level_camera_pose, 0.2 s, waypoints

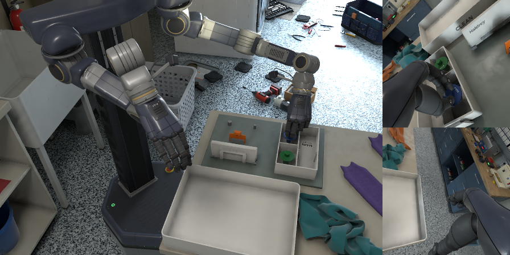R -85 634 607, 0 100 0, 63 0 -78, 96, tips 15 -12 123, 21 106 124, 4 106 125, -13 107 122, -28 104 102. L 292 905 924, -1 100 -3, 27 3 96, 6, tips 15 -36 124, 24 -59 125, 7 -56 125, -10 -43 56, -22 -42 51. Base. Camera 970, -4 68 73, 100 6 0
R479659402500600500563500422096t500500500i500500500m500500500r500500500l500500500 L573726481499600497527503596006t500500500i500500500m500500500r500500500l500500500 B500500500

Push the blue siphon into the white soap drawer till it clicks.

L573726481498600497527503596000t500498499i500501499m500501499r500501500
